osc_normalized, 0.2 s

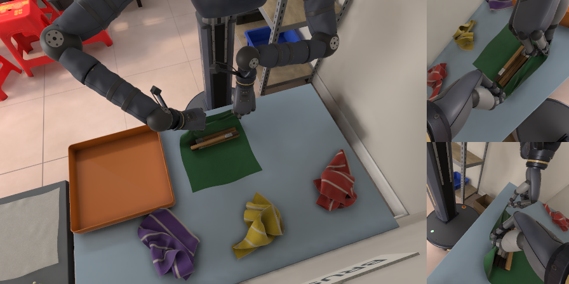R 351 -220 74, -23 0 -97, -11 99 2, 0, tips 15 39 125, 24 49 125, 7 50 127, -10 43 56, -22 42 51. L 348 -62 77, -30 0 -95, -93 24 29, 0, tips 14 -40 125, 24 -46 124, 7 -48 126, -10 -43 56, -22 -42 51. Base. Camera 829 -262 847, -44 10 -89, 28 96 -3

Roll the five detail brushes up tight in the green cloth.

[0.046, -0.004, 0.025, -0.005, 0.086, -0.024, 1.00, 0.000, 0.000, 0.000, 0.000, 0.000, 0.000, 0.000, 0.000, 0.000, 0.000, 0.000, 0.000, 0.000, 0.000, 0.000, 0.045, 0.030, 0.029, -0.016, 0.081, -0.048, 1.00, 0.000, 0.000, 0.000, 0.000, 0.000, 0.000, 0.000, 0.000, 0.000, 0.000, 0.000, 0.000, 0.000, 0.000, 0.000, 0.000, 0.000, 0.000]
